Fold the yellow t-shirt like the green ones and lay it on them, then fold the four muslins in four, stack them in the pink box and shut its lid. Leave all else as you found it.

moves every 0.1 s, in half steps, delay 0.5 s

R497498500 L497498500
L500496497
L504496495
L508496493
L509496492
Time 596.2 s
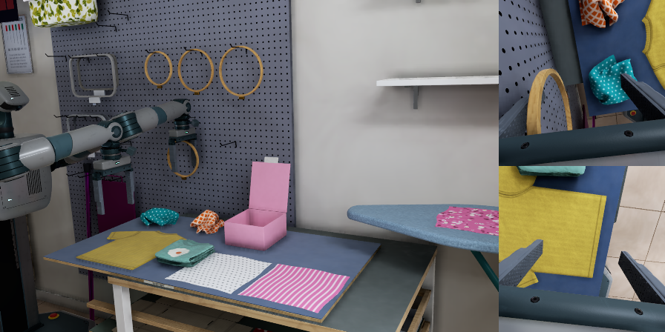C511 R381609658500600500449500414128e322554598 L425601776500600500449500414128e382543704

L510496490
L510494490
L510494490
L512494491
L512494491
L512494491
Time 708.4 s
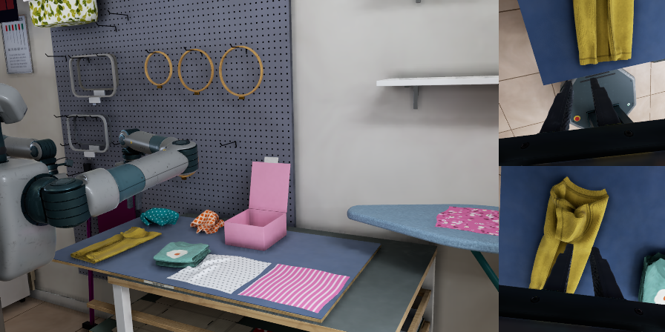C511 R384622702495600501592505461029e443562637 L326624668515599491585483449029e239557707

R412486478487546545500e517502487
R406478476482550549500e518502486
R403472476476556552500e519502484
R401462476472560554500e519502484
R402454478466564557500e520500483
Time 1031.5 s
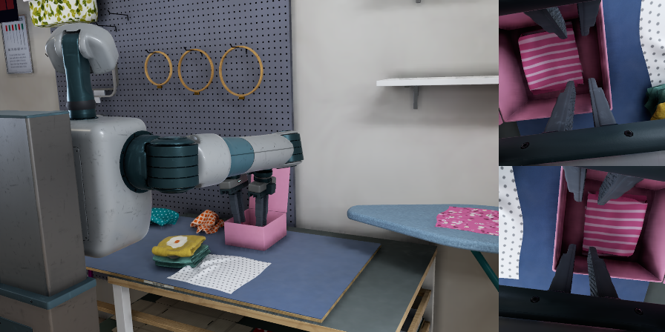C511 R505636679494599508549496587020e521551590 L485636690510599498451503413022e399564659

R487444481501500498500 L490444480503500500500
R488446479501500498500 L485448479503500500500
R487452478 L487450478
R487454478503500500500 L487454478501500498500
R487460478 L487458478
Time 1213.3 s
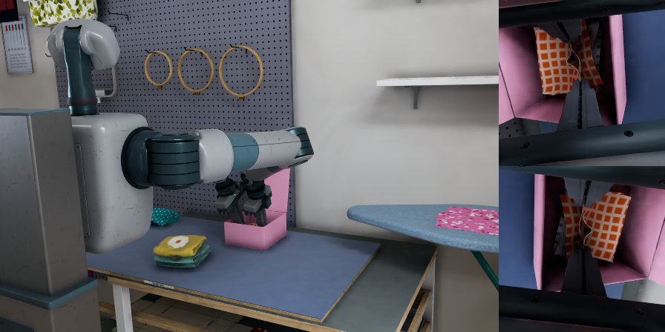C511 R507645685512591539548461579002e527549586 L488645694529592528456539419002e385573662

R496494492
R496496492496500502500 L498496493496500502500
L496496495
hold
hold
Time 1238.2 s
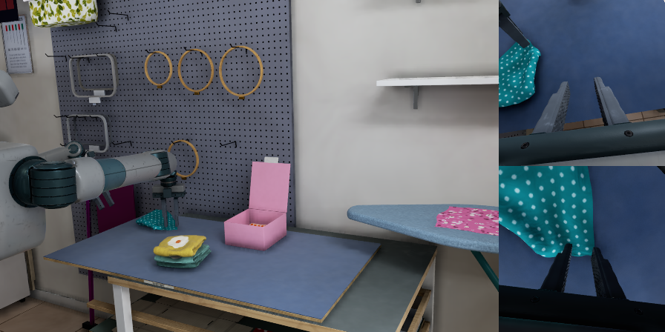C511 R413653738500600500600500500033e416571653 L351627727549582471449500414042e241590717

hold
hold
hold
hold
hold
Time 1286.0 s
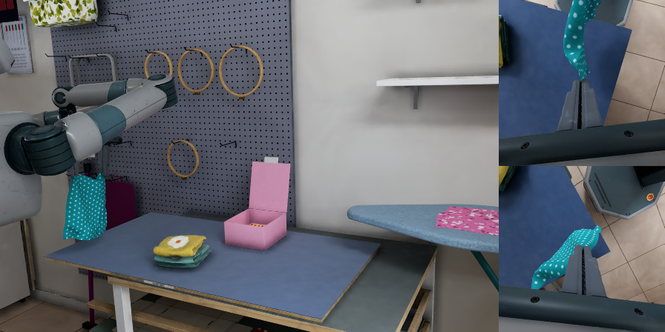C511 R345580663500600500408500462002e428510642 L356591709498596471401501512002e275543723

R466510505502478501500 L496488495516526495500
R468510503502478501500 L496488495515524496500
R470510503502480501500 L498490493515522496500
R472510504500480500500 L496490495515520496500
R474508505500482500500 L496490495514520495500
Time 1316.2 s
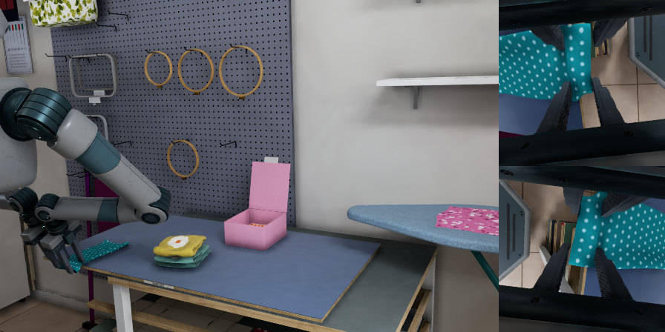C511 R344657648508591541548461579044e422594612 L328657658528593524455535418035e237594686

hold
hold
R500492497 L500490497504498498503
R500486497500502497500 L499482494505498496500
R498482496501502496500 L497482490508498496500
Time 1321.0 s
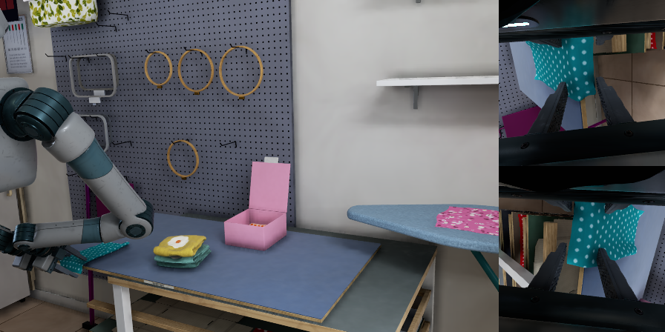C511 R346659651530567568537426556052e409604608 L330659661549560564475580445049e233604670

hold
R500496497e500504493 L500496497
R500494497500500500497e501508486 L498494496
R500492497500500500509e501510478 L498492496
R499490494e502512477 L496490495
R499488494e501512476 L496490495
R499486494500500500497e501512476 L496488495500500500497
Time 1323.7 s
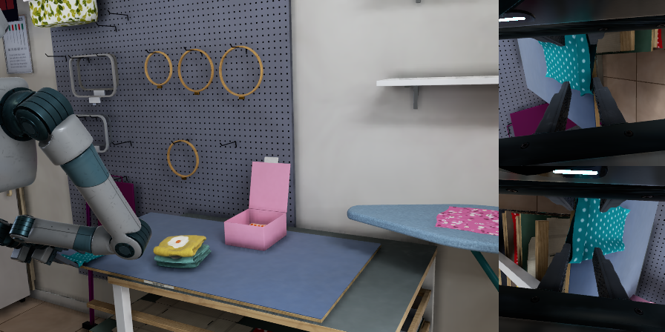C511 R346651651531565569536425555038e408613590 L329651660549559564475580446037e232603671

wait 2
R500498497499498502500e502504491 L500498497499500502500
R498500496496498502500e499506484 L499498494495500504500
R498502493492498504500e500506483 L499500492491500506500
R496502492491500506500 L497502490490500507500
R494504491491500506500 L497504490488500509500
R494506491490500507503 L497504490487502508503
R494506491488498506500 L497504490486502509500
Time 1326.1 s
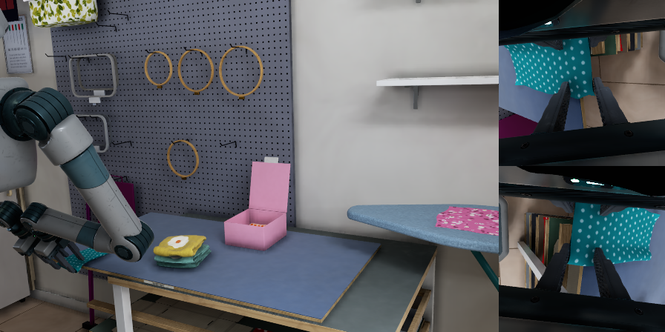C511 R344656649519583553543445571041e410613587 L328656657538581544463557427040e234600676

hold
hold
hold
R500500497501500498503 L500498497503500500500
R500500497504500498500 L500498497504500498500
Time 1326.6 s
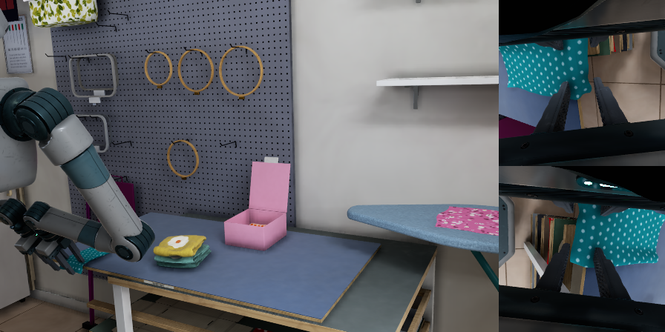C511 R344658648518585550544448573041e411613586 L328657657535584541461553425040e235599679

R500500497508500496503 L501500498508500496504
R500500497511502496500 L500500500510500493500
R500500497512502494504 L500502500513500492503
R498500499513502492500 L499502502514500491500
R500502500514500491504e494502501 L500502503517500490503
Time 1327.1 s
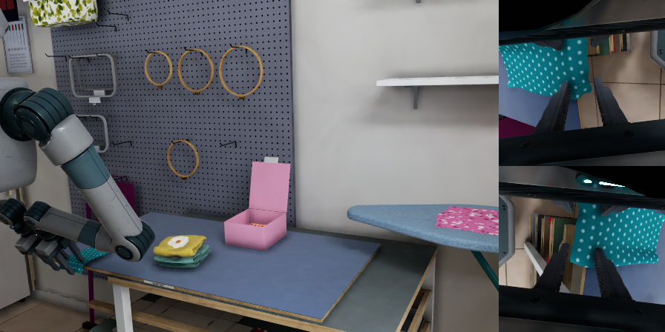C511 R344658648518585550544448573044e411613586 L328657657535584541461553425040e235599679

R502502501514500491500 L500502503517500490500
R503504502517502490500 L500502503518500489503
R503502502517502490500 L503502502518500489500
R503504502517502490504 L503502502518500489500
R504504505517500490500 L504504505518498489500
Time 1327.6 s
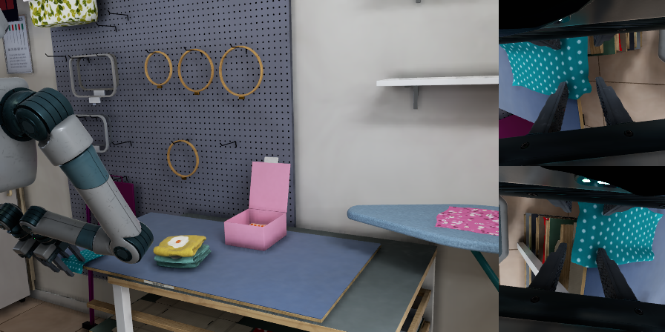C511 R344658648521581555543442569051e410614585 L328658657539580546463559428047e234601676

R505504506517500490500 L506504509518498489503
R508502509516500492500 L507504510518498489500
R507502510513500492500 L509502512514500491500
R509500512512500494500 L509500512513500492500
R509500514509500494500 L509498512510500493500
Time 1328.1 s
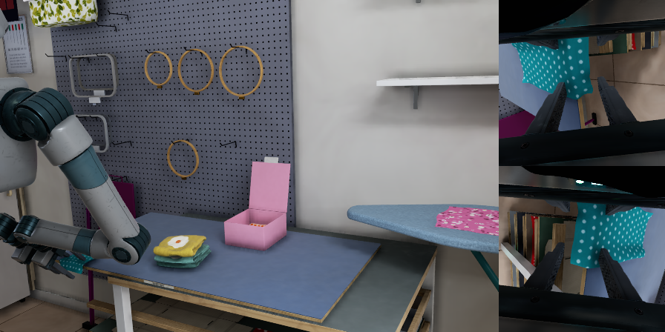C511 R344659649526573563540433562059e408615585 L328659658544571555468570436053e232603672

R509500514509500494500 L509498512509500494500
R511498513 L509498512508500496497
R511498513506502495500 L509498512508500496500
R511498513505502496500 L508498513e508498509
L506498509
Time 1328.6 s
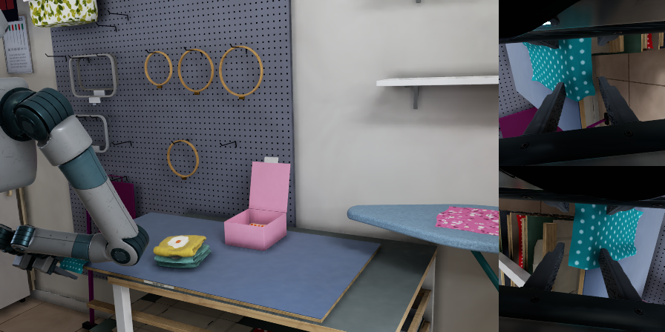C511 R346660651530565570536425555059e407615584 L330659661548562563473578444056e232604670

R504498505503500500497
R502498501503500500509 L502498501501500498500
hold
hold
hold
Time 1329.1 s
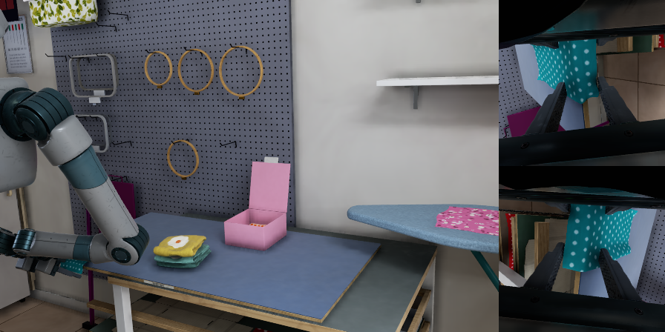C511 R348660654533561572534421551059e407615585 L331660663550556566476582448053e232605669

hold
hold
R500498497500500500497
R500496497500500500496 L500496497
R500494497 L500494497
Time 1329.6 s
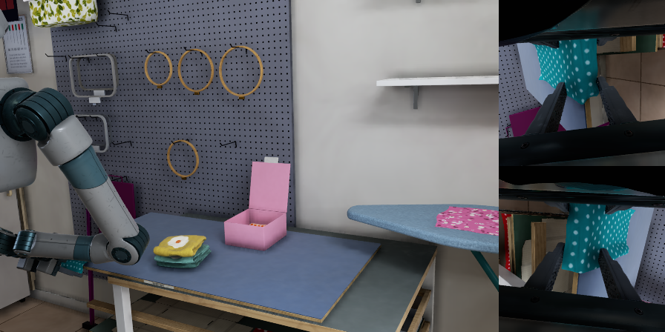C511 R348659655533559573533420550058e408615585 L332659664550555566477583449053e233604670

R500492497e503496510 L501492496
R500490497500500500497e503496510 L501490496500500500496
R500490497 L499488494
R498488496500500500497 L498488493
R498488496 L498488493
R496488495 L496488492500498500497
R498488493e497504490 L496488492
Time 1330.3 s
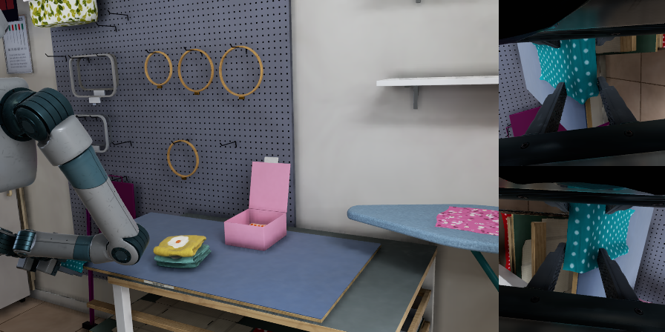C511 R348659655533560573533420550054e408615585 L331659664550555566477583449053e233604670

R498488493e496506482 L496488492
R496486492e493510475 L497488490
R496486492500500500495e493510472 L497488490500500500496
R496486492e491510471 L496488492
R498488493e491510471 L496488492
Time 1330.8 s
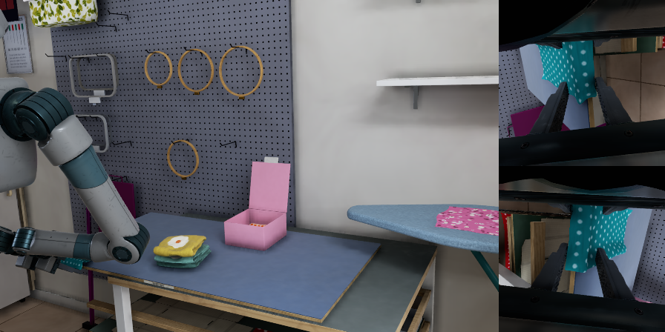C511 R348657654533560573533420550048e408615586 L331657663550556566477583449046e232604670

R498488493e491510471 L496488495
R499488494500500500496e493510475 L499488494502500501496
R499488494 L498488496
R500490497 L501488496
R500490497e495504486 L500490497
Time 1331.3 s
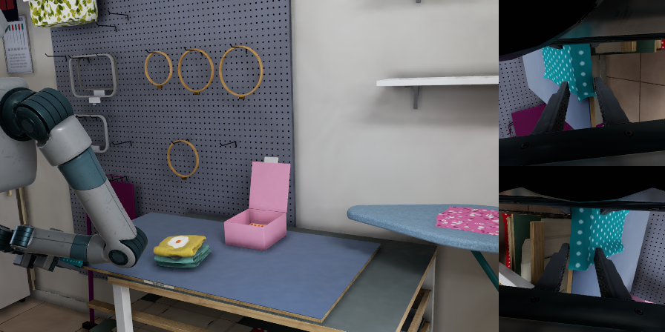C511 R347655653533560573533420550043e406616582 L330655662550556566477582448042e232604669

R500492497e495504484 L500492497
R500494497e495504484
L500496497500500500497
hold
hold
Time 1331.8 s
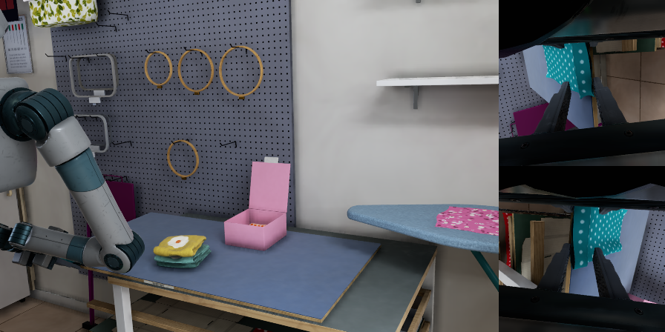C511 R347653652533560573533420551039e405618578 L330653661550556567476582449038e232605669

hold
hold
R498500496500500500492 L500500497501500498495
R496502495500500500486 L499502494501500498489
R496504492 L498504493
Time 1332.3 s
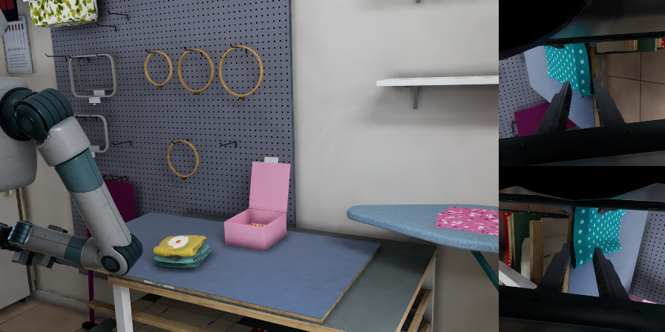C511 R347652652533560573533420551039e404618576 L330652661550556567476582448035e232604669

R496506492500500500494 L498504493500500500494
R496506492 L498504493
R498506493500500500493 L498506493500500500493
R496504492 L498506493
R496506492500500500494 L499506492500500500494
R494508491500500500494 L497508490500500500494
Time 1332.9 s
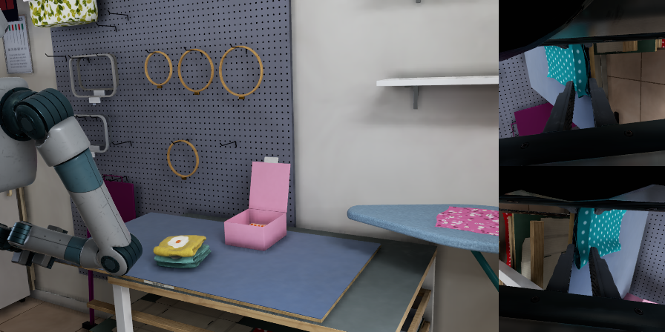C511 R346652652533560573533420551025e404619575 L330652660550555567477583449024e232605669

R494508491 L496508489
R494506491 L497506490
hold
hold
hold
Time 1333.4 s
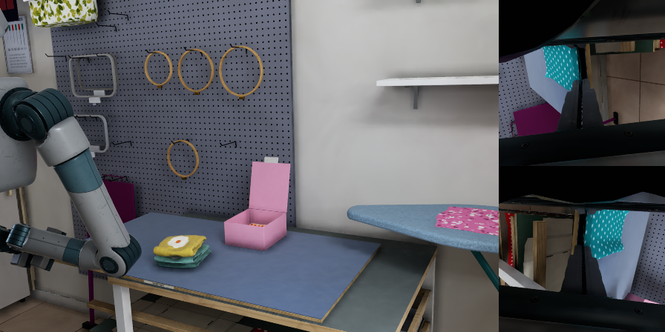C511 R345654651533560573533421551003e403619574 L329654659550555567477583449003e231605668

R501500498
hold
hold
hold
R501496498
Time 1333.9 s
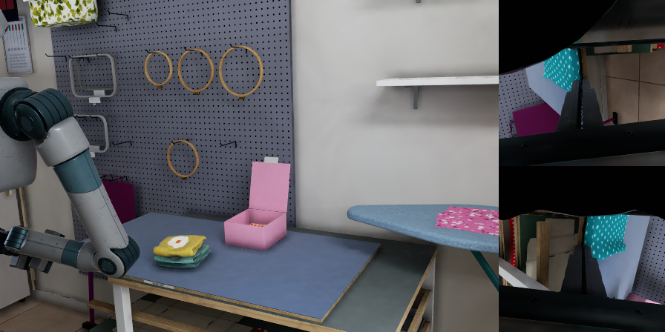C511 R345655649533560573533421551003e402619573 L329655658550555567477583449003e231605667

L500498497
R500494500 L500496497
R498494499 L500494497
hold
R500496497 L500496500
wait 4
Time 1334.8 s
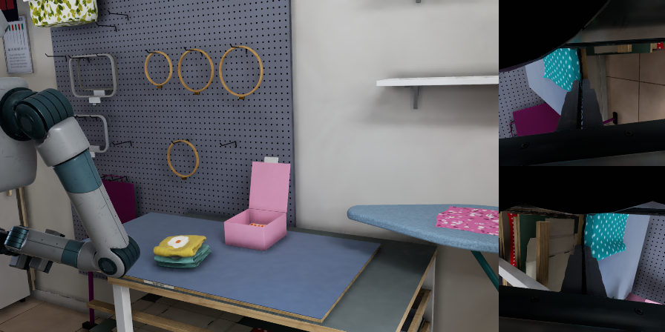C511 R345655649533560573533421551003e402619573 L329654658550555567477583449003e231606667

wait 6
R500496497 L500496497
R500494497 L500494497
R498490496 L498490496
R498486496e496504489 L498486496
R500482497e491506481 L498482496
R500478497e491508476 L500480497
R500478497e489508474 L500478497
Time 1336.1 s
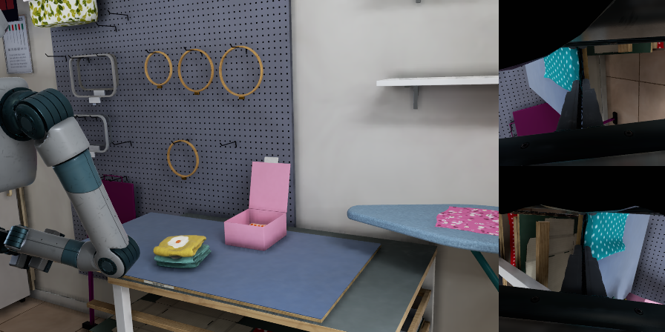C511 R345654649533560573533421551003e402619573 L329654658550555567477583449003e231605667

R500480497e488506476 L501478498
R501484498e493504482
hold
hold
hold
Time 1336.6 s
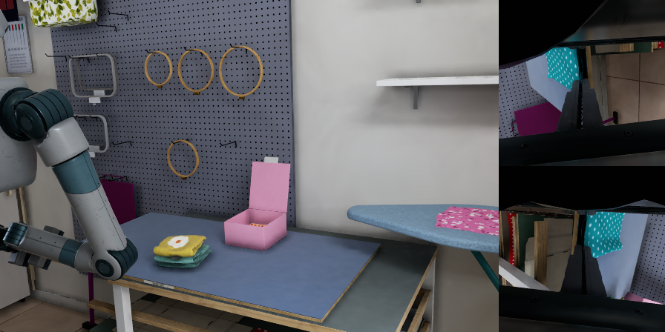C511 R344651649533560573533421551003e401620571 L328651658550555567477583448003e231605667

hold
R500496500498500503497 L500496497496500502497
R500492500494498505500 L501494498492500504500
R502490504490498507500 L502492501487502508500e507490520
R504488505487498508500 L500492503486502509500e509488524
R505486506486500509500 L502490504484502511500
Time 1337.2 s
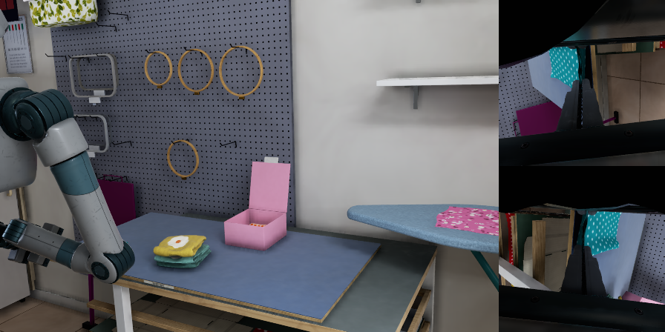C511 R345649649533560573533421551003e400621568 L329649658550555567477583449003e231605667

R505484506483500510500 L502488504482502511500
R505482506482500511500 L505484506482502511500
R506480509481498513500 L507482508481502513500
R509476512481498513500 L508480509479502512500
R511474513478498513500 L509478512478502513500
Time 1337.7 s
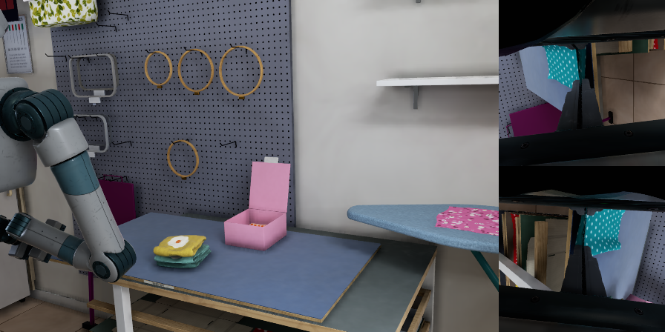C511 R345648650530565569536425555002e400621569 L329648658548561563474578444002e231604669

R511470516478498513500 L509476514477502515500
R511470516478498513500 L511472516477502515500
R513466519479498515500 L513470517477502515500
R518462523481500513500 L514466518477502515500
R521458528481500513500 L518462523477500515500
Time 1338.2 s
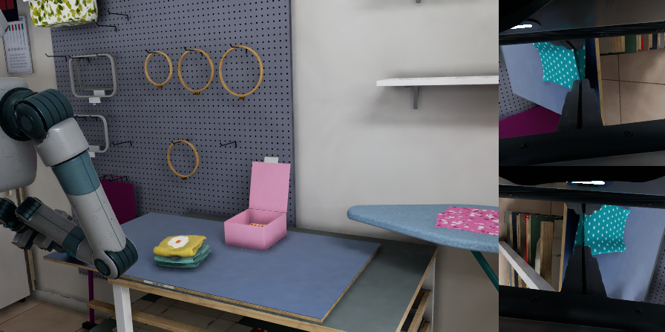C511 R346645652524576561541435564002e401620573 L330645660544573553467568434002e233601675

R525454533479500512500e511478566 L521458528478500513500
R529450539479498512500e552448601 L527452535478502513500
R532446541479498512500e584422622 L530448540478502513500
R538444543479498512500e596410623 L535444543478502513500
R539442541478500513500e583412606 L537442544478502513500
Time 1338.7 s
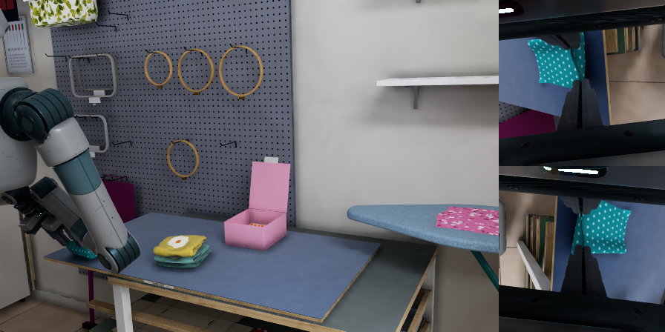C511 R349639656516586549545449573002e401618580 L332640664537584540461553425002e238597683

R539440541478500513500e568420587 L538438543478502513500
R538438540479500512500e563418576 L536436542478502513500
R538438540483498510500e568410570 L538434540482500511500
R537436537e573400566 L538434540486500509500e550442547
R539436538491500506500e577392561 L539434541490500507500e547428554
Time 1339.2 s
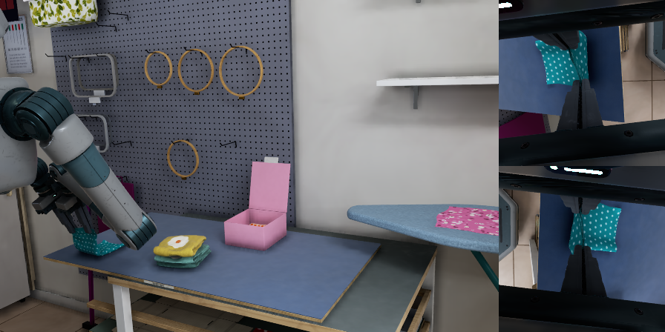C511 R354629664509592537548463580002e410609598 L337631671529592527456538419002e246589693

R537436537494500505500e577384554 L539434541492502507500e545422553
R540436537494500505500e574378547 L540434540494500505500e542428548
R538434536495500504500e572374541 L539434538495500504500e540424544
R539434534495500504500e568372535 L540434537495500504500e536420542
R538434533495500504500e563372529 L539432534495500504500e538424536
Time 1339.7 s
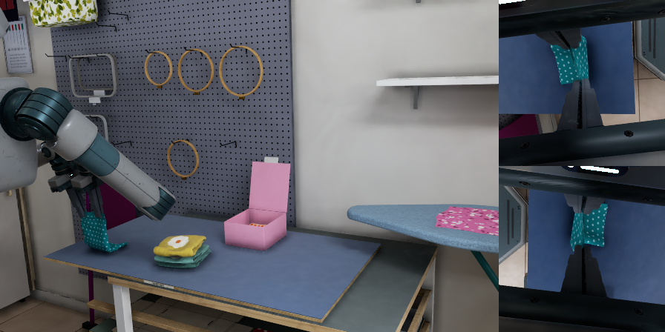C511 R362618672503596526549476584002e423592614 L345619680522596515453524415002e256580703

R539434531494500505500e553380522 L541434532493500502500
R539434528494500505500e542402514 L539434531493500502500
R538436526495500504500 L539434528e539438521
R535436523 L537434524496500502500e535426523
R536438522497500500500e523438502 L538434523e536428522
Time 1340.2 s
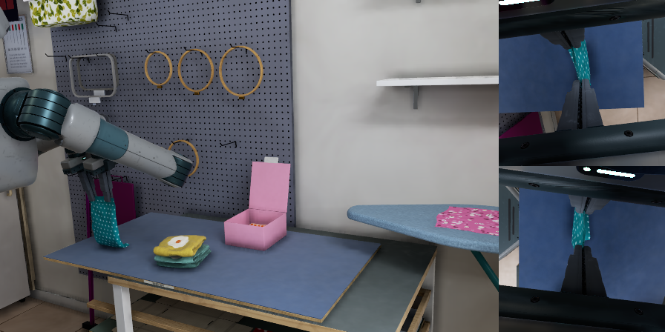C511 R369606680500597522550480584002e437569624 L352607688519598510452519414002e264565713

R536438519e527428500 L537436520
R537440517e527430497 L537438520
R537440514 L537440517
R537442514 L537440514e536444509
R536444512 L536442512e536434509
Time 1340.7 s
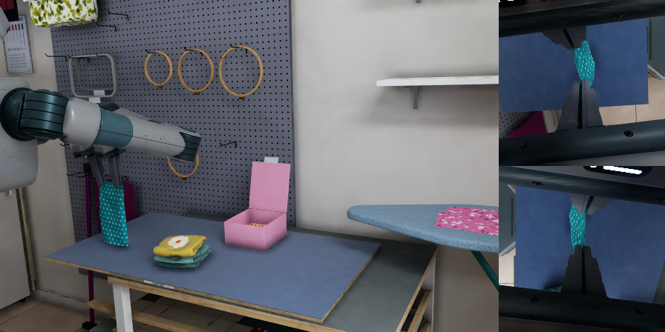C511 R376594686498598519550485585002e445551627 L360595694517598507452514414002e271552718

R534446510 L536444512e534434508
R534448508 L534446508
R532450507 L534448508
R531452505 L531450505
R529454504 L529454504
